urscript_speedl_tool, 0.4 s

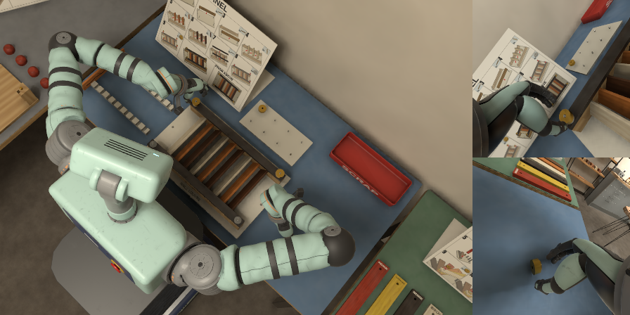R 232 1460 266, 10 95 28, 26 25 -93, 43, tips 13 12 105, 20 66 105, 5 69 106. L -62 1362 663, 0 100 0, -82 0 -57, 38, tips 13 -14 104, 20 -65 105, 5 -65 105. Base. Camera 2305, 5 95 32, 100 -5 0

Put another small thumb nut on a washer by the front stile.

speedl(in_tool([0.018, -0.005, -0.039, -0.15, -0.07, 0.16]), a=5) # right
rq_move(102) # right
set_thumb([0.000, -0.005, 0.000]) # right
set_index([0.000, 0.006, 0.000]) # right
set_middle([0.000, -0.002, -0.003]) # right
speedl(in_tool([0.000, 0.000, 0.000, 0.00, 0.00, 0.00]), a=5) # left
rq_move(135) # left
set_thumb([0.000, 0.000, 0.000]) # left
set_index([0.000, 0.000, 0.000]) # left
set_middle([0.000, 0.000, 0.000]) # left
set_base([0.000, 0.000, 0.000])
